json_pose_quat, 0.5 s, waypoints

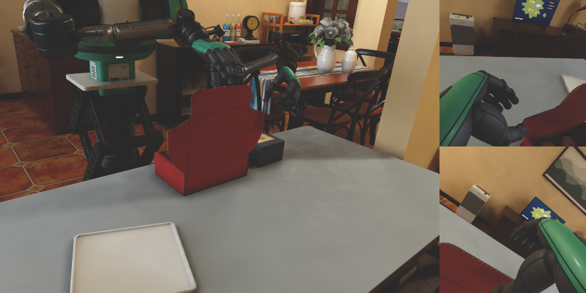R 568 53 304, 43 0 -90, 90 -1 43, 80, tips 15 -1 125, 21 94 125, 4 95 125, -13 95 121, -27 96 107. L 548 255 233, -1 -77 -64, -100 1 0, 32, tips 15 -23 124, 21 -70 125, 4 -70 125, -12 -71 122, -27 -73 109. Base. Camera 1246 -536 503, -70 60 -38, 63 78 6
{"right": {"position": [0.568, 0.053, 0.304], "rotation": [0.154, 0.694, 0.686, 0.158], "gripper": 0.080, "thumb": [0.015, -0.001, 0.125], "index": [0.021, 0.094, 0.125], "middle": [0.004, 0.095, 0.125], "ring": [-0.013, 0.095, 0.121], "little": [-0.027, 0.096, 0.107]}, "left": {"position": [0.548, 0.255, 0.233], "rotation": [0.301, 0.636, -0.645, 0.296], "gripper": 0.032, "thumb": [0.015, -0.023, 0.124], "index": [0.021, -0.070, 0.125], "middle": [0.004, -0.070, 0.125], "ring": [-0.012, -0.071, 0.122], "little": [-0.027, -0.073, 0.109]}, "base": [0.000, 0.000, 0.000]}

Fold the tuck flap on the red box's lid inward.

{"right": {"position": [0.576, 0.054, 0.232], "rotation": [0.205, 0.681, 0.671, 0.209], "thumb": [0.015, 0.000, 0.125], "middle": [0.004, 0.095, 0.126], "little": [-0.027, 0.096, 0.106]}, "left": {"position": [0.548, 0.254, 0.232], "index": [0.021, -0.070, 0.126], "little": [-0.027, -0.074, 0.109]}}
